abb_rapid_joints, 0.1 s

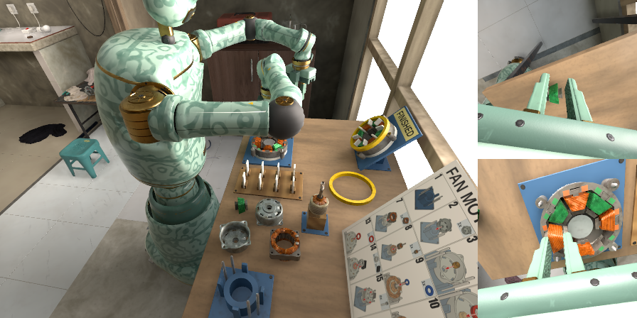R joints 102 9 -90 106 -127 110 72, 408 29 83, 0 0 -100, -18 -98 0, 18. L joints 108 45 -94 101 127 -107 -45, 532 221 100, 0 0 -100, 71 -71 0, 24. Torso joints 222. Base. Camera 357 -752 593, -7 76 -64, 100 4 -7
T_ROB_R: MoveAbsJ [101.8,8.7,-89.9,106.1,-127.3,110.3,71.9], vmax, fine, tool0;
T_ROB_R: g_MoveTo 18.3;
T_ROB_L: MoveAbsJ [108.0,45.0,-94.5,100.6,126.9,-106.9,-45.5], vmax, fine, tool0;
T_ROB_L: g_MoveTo 24.3;
Set_torso [222.1];
Set_base [0.0,0.0,0.0];

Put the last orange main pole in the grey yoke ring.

T_ROB_R: MoveAbsJ [101.9,8.4,-89.9,105.9,-127.1,110.3,71.5], vmax, fine, tool0;
T_ROB_R: g_MoveTo 0.0;
Set_base [0.2,-0.2,0.0];
